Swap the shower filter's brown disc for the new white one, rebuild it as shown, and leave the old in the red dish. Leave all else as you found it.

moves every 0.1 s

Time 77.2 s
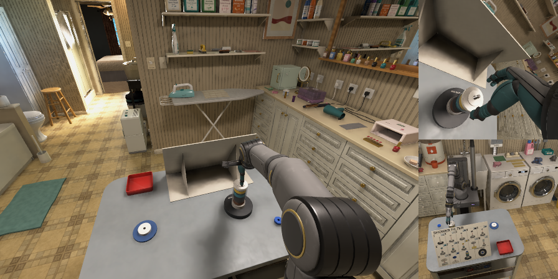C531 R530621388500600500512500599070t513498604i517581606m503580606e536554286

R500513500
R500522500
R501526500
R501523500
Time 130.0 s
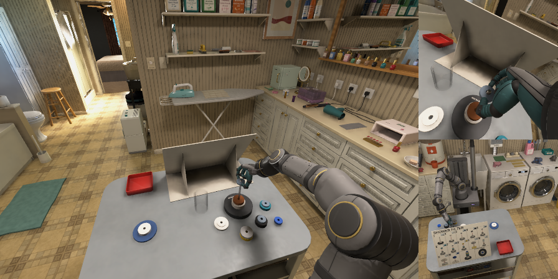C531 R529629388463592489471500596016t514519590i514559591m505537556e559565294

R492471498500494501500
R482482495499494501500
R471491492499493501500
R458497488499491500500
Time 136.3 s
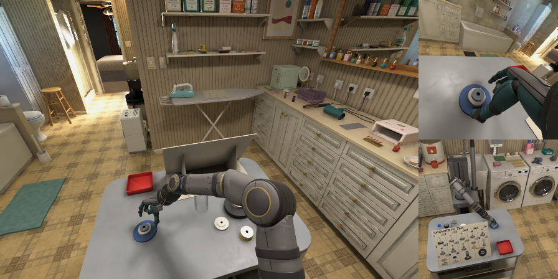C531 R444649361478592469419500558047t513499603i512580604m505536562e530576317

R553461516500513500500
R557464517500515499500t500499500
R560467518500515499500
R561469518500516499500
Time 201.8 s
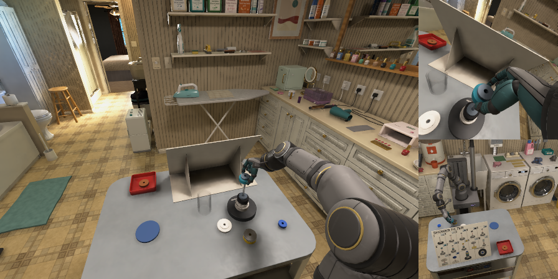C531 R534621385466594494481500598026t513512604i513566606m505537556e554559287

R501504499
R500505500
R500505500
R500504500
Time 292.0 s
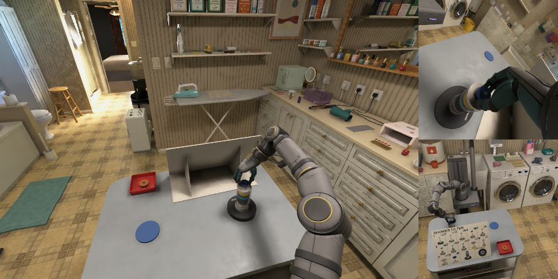C531 R533628385500600500402500482026t513519604i518558605m503558604e561587315

R500499500500547500500t501504499
R500499500501565500500
R500499500501573500500t501505499i500496499
R500500500501575500500t501506499i500495499
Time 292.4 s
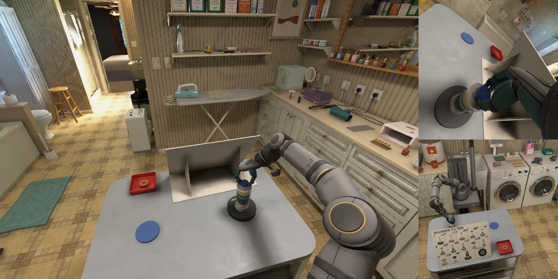C531 R533628385501600500408501540026t512519604i518558605m504557605e566574300

R500500500500575501500t501507499
R500501500500574500500t502508499
R500501500500572500500m500499500
R500500500501568500500t503507499
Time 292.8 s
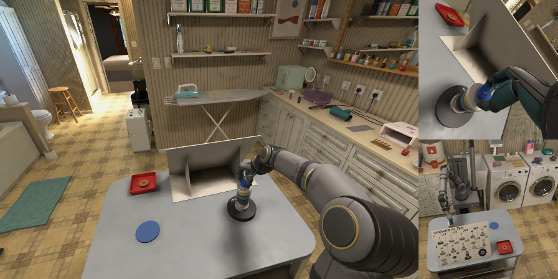C530 R533628385501600498467502594025t511519604i518558605m503557605e549558288

R500499500502564500500
R499499500501563500500
R499499501501566499500
R500499502501569498500e484509526
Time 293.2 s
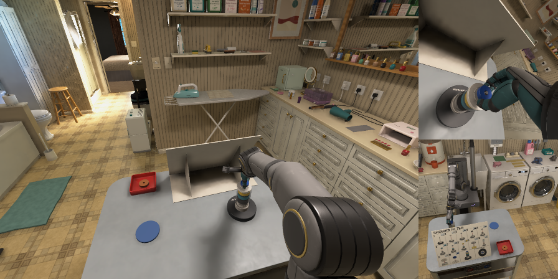C531 R533628385498600498536502593025t512520604i518559605m503558606e535555287

R500499502501573497500
R500499502501574497500
R500499502500575498500t504506499i499494499m500497499
R501499501499575498500
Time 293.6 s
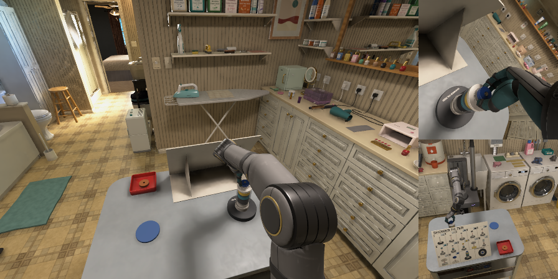C531 R534628386498600500592501538025t512520604i519557605m504558606e531560299

R501499499499576498500t503504500i499498500
R500499498499565498500
R499500497499543499500t503505499
Rt504507498i499497499
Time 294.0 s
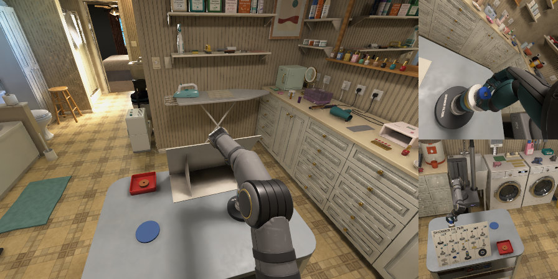C531 R534627385500600500594500466026t513519605i518557605m503558605e526575315

R499500499500506500500
Rt501505499m500498499
Rt501506499
Rt500505499
Rt500502500i500499500m500499500
Rt500499500i500501500m500500501
Rt500499500i500501500m500501500
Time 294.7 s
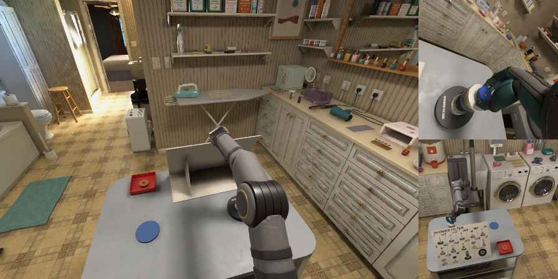C531 R533628385500600500592500460027t514519604i518559605m503558606e526576317

Rt500498500i500502500m500502500
Rt500497500i500502500m500503500
Rt500495500i500506500m500506500
Rt499496500i500506500m500506500
Rt499497500
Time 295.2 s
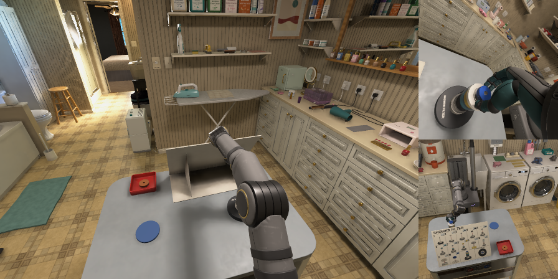C531 R533628385500600500592500461037t514515604i518564605m503564606e526576317

Ri499501500
Rt499499500
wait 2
R501494500t500495500i500505500m500504500
R501487500t500490500i500510500m500510500
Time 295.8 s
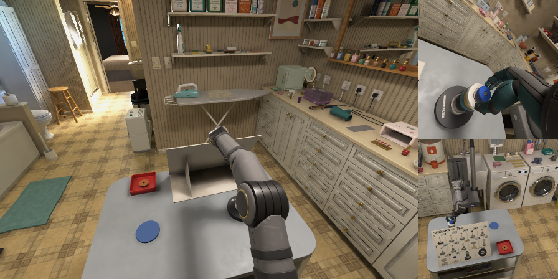C531 R533627385500600500592500461044t513511604i517568606m503568606e526576317

R501477500
R500469498
R500465493
R500463487e503488489
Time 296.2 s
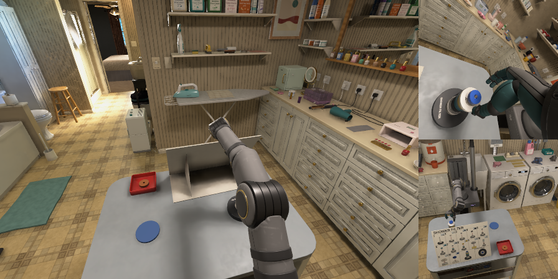C531 R533618384500600500592500461059t513504604i517575605m503575606e525575316

R500466476
R500470467
R500477458
R500484455
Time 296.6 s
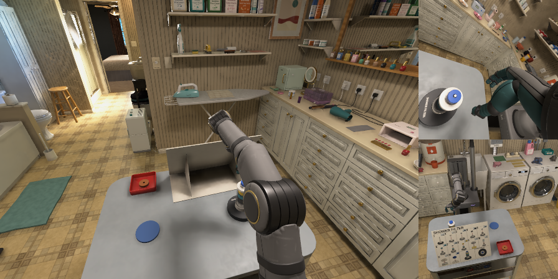C531 R533608374500600501592500461059t513504604i517575605m503576606e527566307

R500490457
R500495463
R500497473
R500499482
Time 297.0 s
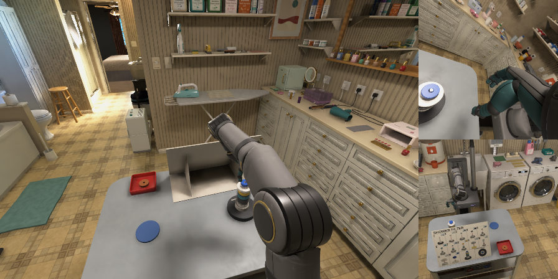C531 R533606362500600501592500461059t513504604i517575605m503576606e528558295

R500499490
R500500495
hold
hold
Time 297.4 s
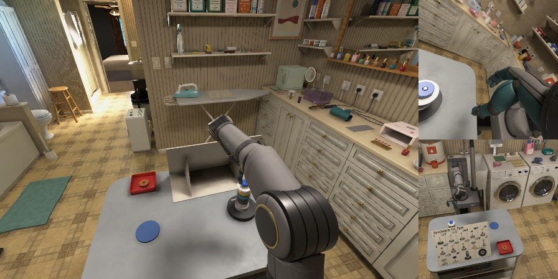C531 R533606360500600500592500461059t513504604i517575605m503576606e528557292

hold
hold
hold
hold
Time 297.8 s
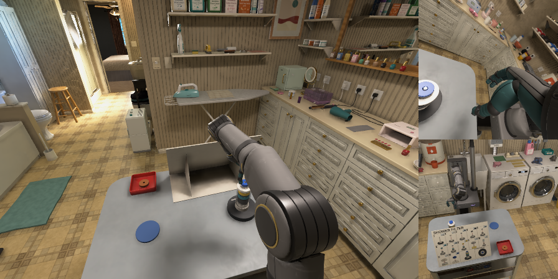C531 R533606360500600500592500461059t513504604i517575605m503576606e528557292

hold
hold
hold
hold
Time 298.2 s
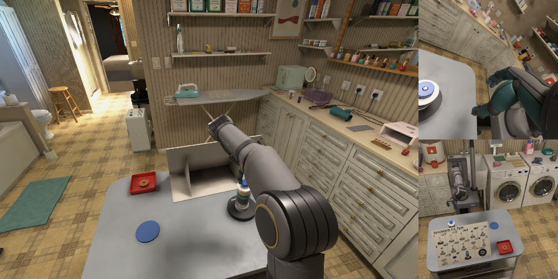C531 R533606360500600500592500461059t513504604i517575605m503576606e528557292

done
